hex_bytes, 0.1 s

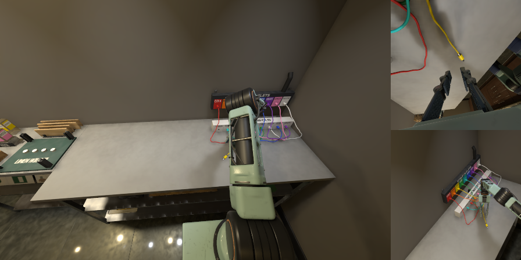R 223 641 551, -46 85 -25, 48 0 -88, 30. Base. Head -4 44. Camera 756, 0 69 72, 100 0 0

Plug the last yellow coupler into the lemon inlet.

7E685588878A81A727C93800800800800800
